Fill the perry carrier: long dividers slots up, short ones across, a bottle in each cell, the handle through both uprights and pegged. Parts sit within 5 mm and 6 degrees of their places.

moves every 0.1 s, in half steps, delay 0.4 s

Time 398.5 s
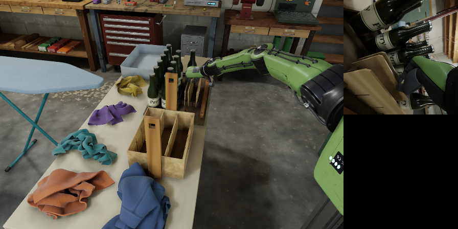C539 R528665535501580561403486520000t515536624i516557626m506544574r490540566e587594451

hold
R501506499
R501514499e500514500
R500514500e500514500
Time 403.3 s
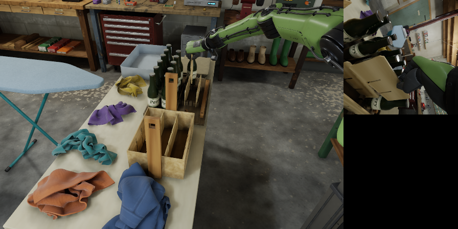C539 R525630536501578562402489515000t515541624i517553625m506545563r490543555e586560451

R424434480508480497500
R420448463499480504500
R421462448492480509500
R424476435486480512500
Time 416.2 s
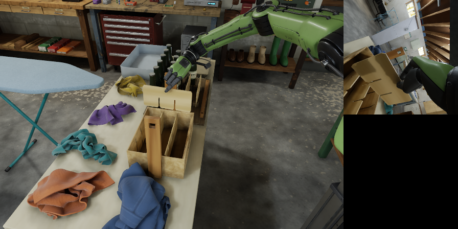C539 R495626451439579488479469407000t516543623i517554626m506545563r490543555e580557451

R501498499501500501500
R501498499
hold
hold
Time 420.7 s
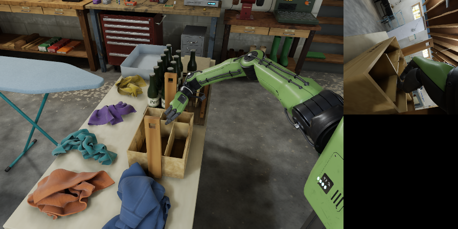C539 R495669451440579487483471406000t515543623i517554626m506545563r490543555e579600451

Rt500499500i500501500
Rt501498500i500502500
Rt501497500i500502499
Rt501496500i500503499
Rt501494501i499504500m500500502r500498504
Rt500495501i499503500m500499507r500499505
Rm500499505r500499505
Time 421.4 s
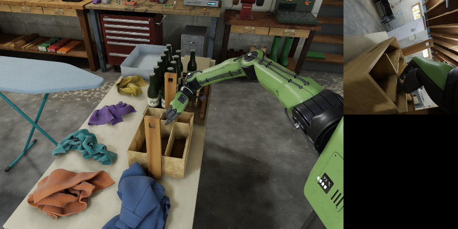C539 R495669451440579487483471406000t514541623i517557626m506545563r490543555e579600451

Ri499500500m500498505r500499506
Rt500499500m500498504
Rr500499504
Rm500500502
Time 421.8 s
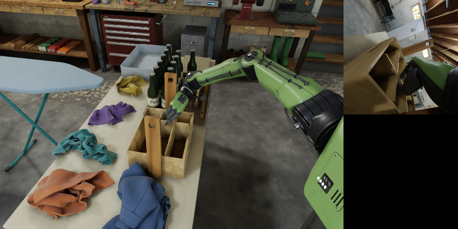C539 R495669451440579487483471406002t515535624i517561626m506544565r490542559e579600451

Rm500501502
R500494500e500492500
R500480500e500478500
R501462499m500501501e500464500
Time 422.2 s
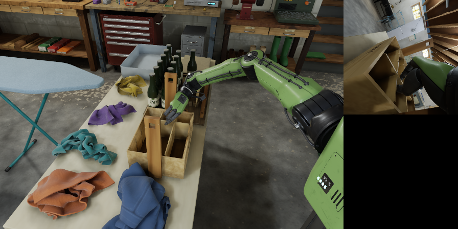C539 R495669451440579487483471406003t515534624i516561626m506542572r490541565e579600451

R501448499e497452500
R501442499e497448500
R501446499e497450500
R501450499e497452500
R503452497e497452500
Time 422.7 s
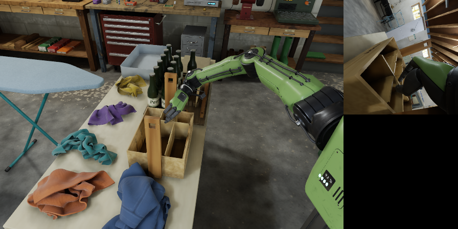C539 R495665451440579486483471406003t515534624i516561626m506543573r490541566e579596451

R503450497e497452500
R503450497e497450500
R503456500e500454500
R503470500e501462501
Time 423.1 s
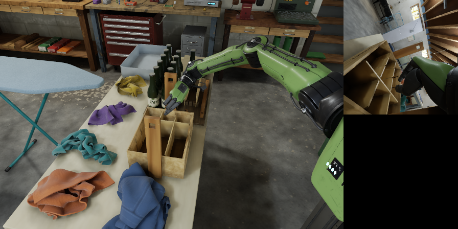C539 R495654451440579486484471406004t515534624i516561626m506543574r490541566e579586451

R503486497e500480500
hold
hold
hold
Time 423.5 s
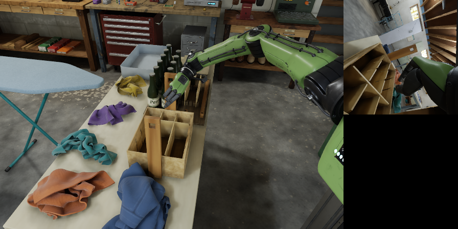C539 R495644451440579486483471406004t515534624i516561626m506543574r490541566e579576451

hold
R500498500
R500490500e500490500
R500478500e500476500
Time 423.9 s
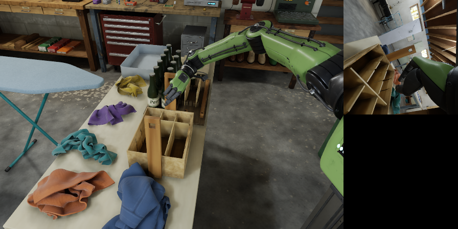C539 R495643451440579486483471406004t515534624i516561626m506543574r490541566e579574451

R500462500e500462500
R501448499e497454500
R501444499e497450500
R501446499e497452500
R501450499e500454500
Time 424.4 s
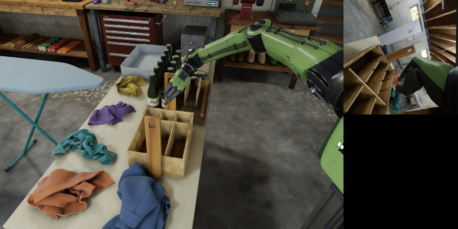C539 R495640451440579486483471406004t515534624i516561626m506543574r490541566e579572451

R501452499e500454500
R501452499e500454500
R503452497e500454500
R503460497e501456501
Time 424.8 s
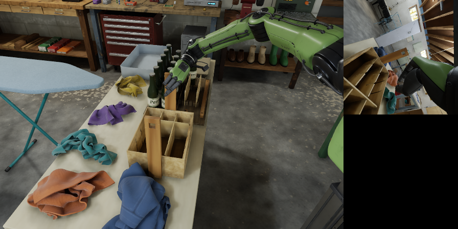C539 R495630451440579486484471406004t515534624i516561626m506543574r490541566e578562451

R501474499e503466500
Re503484500
hold
hold
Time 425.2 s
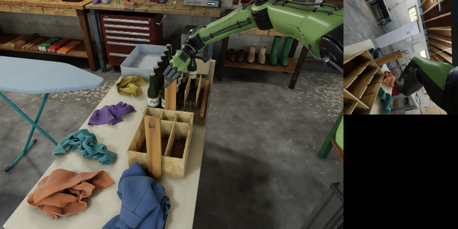C539 R495620451440579486484471406004t515534624i516561626m506543574r490541566e578552451

hold
hold
Rt500499500i500501500
Rt500493502i500509502m499500507
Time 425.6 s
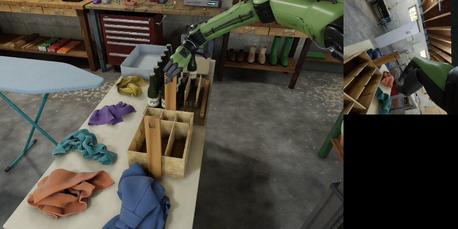C539 R496616451440579486483471406004t515534624i516561626m506543574r490541566e579548451

Rt500478503i502524503m498508528
Rt500464501i505535500m497535546
Rt500463497i505534496m500558541
Rt500475496i506521496m500546522
Rm503528503
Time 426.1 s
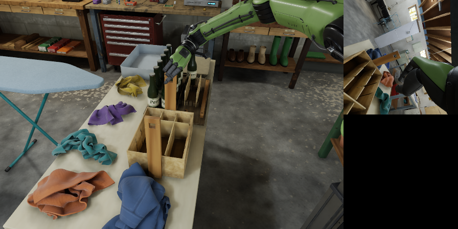C539 R496616451440579486483471406007t515532624i516563626m506543576r490541566e579548451

Rm502512499
hold
R501498499499500499500t500505501i500492501m500493500
R505498497494502495500t500514501i500486501m500488500
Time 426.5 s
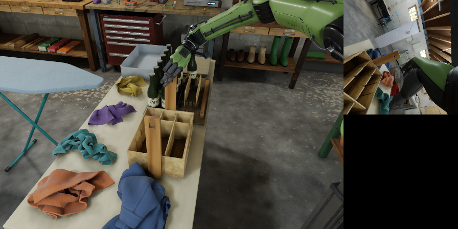C539 R495616451440579486483471406092t515492624i521603625m505594626r490541566e579548451

R511496494490504491500t500515501i500487500m500488500
R515494492484504485500t500512500i500489500m500488500
R519492493479506481500t500512500i500489500m500488500
R523494502478508477500t500513500i500488500m500488500
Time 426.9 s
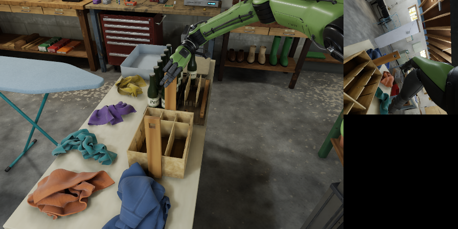C539 R496616451440579486483471406096t515489623i523603625m506603625r490541566e579548451

R525492511477512474500t500512500i500489500m500488500
R527492527482516473500t500510500i500488500m500488500
R526490540486520474500t500509500i500488500m500488500
R523492555493524475500t500509500i500488500m500488500
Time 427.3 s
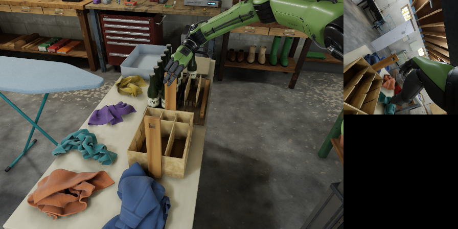C539 R499615449448583479477463410064t515506624i523586626m506586625r490541566e579548451

R521494567497526476500t500510500i500494500m500495500
R518496573500528479500t500503500i500499500
R517500577506532481500t501507498i500494498m500495498r500500499
R515504576509532484500t500503500i500498500m500497500r500500501
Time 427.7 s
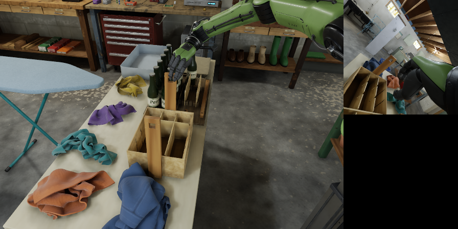C539 R505614454462588473459457419035t515520624i523570626m506571625r490541566e579548451

R518508573511532485500t501509498i500495499m500496499r500500499
R519512571512534487500t500498501i500502501m500501501r500499500
R519516571514534488500t500499500
R521520570516532488500t499497501r500500501
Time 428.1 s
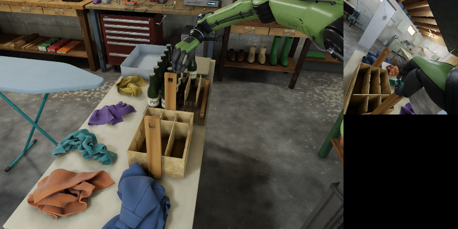C539 R509613470471594480438465430020t515528624i523563625m506564625r490541566e578547451

R523522567516532488500
R525524565516532491500
R528526565518532492500
R529528564519532490500
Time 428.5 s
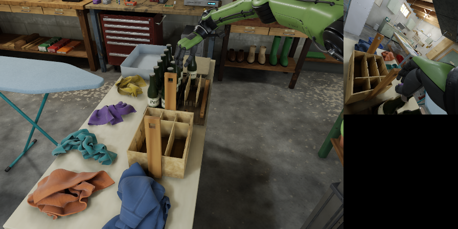C539 R513616486477597493420477445016t515531624i523562625m506562625r490540565e579547451

R530528562519532490500
R530526562519532493500
R533524562521532495500
R534522558521532495500
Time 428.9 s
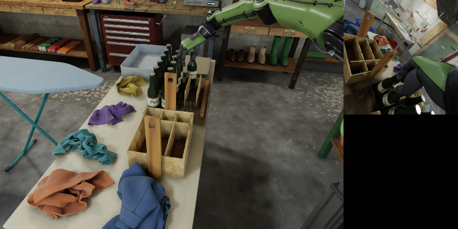C539 R518621500485598509408489463017t515531624i523563626m506563625r490540566e580548451

R536522556521530495500
R537520555522530496500
R537518552522528496500
R534512543521526497500
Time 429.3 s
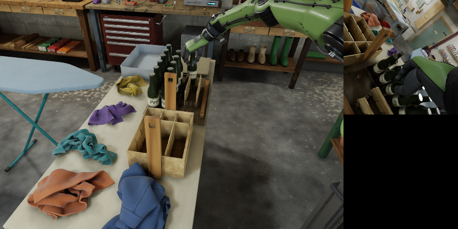C539 R525627514494597525401498485017t515531624i523563626m506563625r490540566e582550451

R530508532517522499500
R522506523514516499500
R516504515510510498500
R510502509506506500500
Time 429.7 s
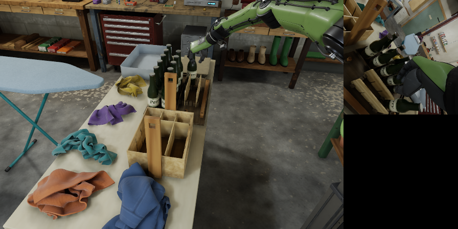C539 R533631526504592540400501506017t515531624i523563626m506563625r490540566e584552451

R504500504504504501500
R501500501
hold
hold
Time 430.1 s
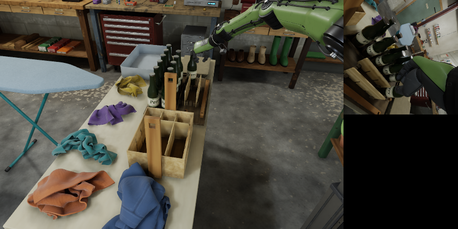C539 R538632532510587548402501519017t515531624i523563626m506563625r490540566e586552451

hold
R500502500
R500510500e497512500
R500524500e497526500
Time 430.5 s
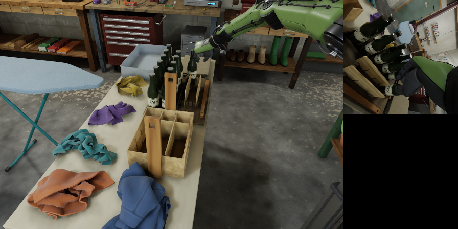C539 R539632533510587549402500521017t515531624i523563626m506563625r490540566e586552451

R499538501e497538500
R499550501e503546500
R499556501e504550498
R500554500e503550500
R500550503499500499500e500546500
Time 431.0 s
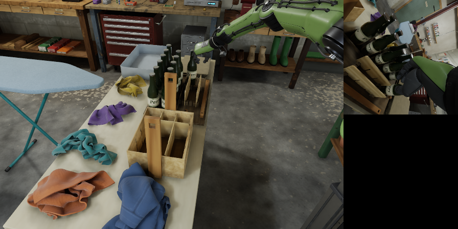C539 R539635533510587549402500521017t515531624i523563626m506563625r490540566e587555451

R500548503e500546500
R497546503e500544500
R497548503e500546500
R497548503e500546500
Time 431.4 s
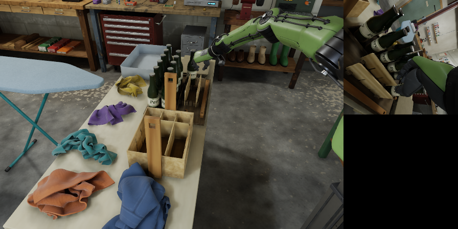C539 R539646533510586550402499521017t515531624i523563626m506563625r490540566e587565451

R500542503e497544500
R500530503e494536500
R499514501
hold
